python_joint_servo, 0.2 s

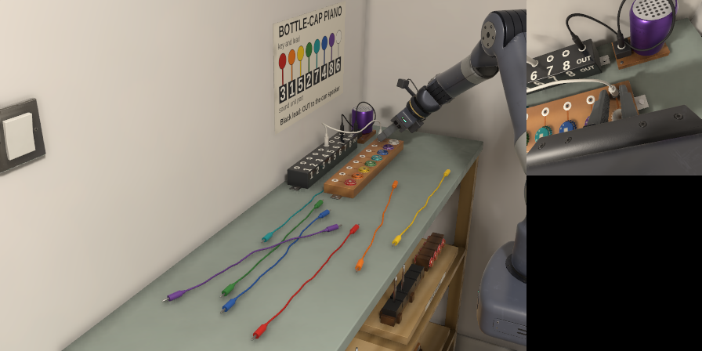R joints 50 49 71 54 40 -86, 557 -413 865, 71 -3 -71, -2 -100 2, 20. Torso joints 398. Base. Camera 30 1211 1467, 46 -80 -40, -87 -49 -2
arm.servo_j([0.875, 0.847, 1.244, 0.946, 0.704, -1.504])
arm.gripper.move(0.020)
torso.move(0.398)
base.move(0.000, 0.000, 0.000)

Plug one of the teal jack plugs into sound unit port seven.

arm.servo_j([0.889, 0.813, 1.256, 0.909, 0.732, -1.495])
